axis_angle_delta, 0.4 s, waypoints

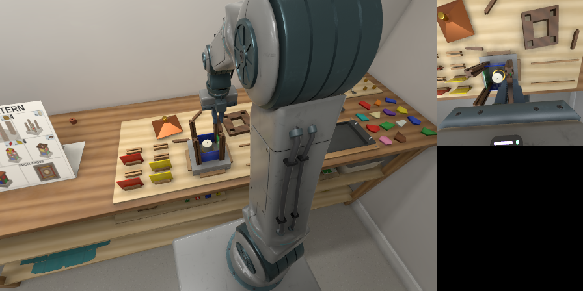R 470 -11 206, 6 -1 -100, -6 -100 0, 11. Camera -4 128 682, 59 -18 -78, -29 -96 0

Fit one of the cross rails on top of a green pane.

position: -0.1 0.0 -0.9; rotation: 0.13 0.99 -0.01 3.1; gripper: 0.0
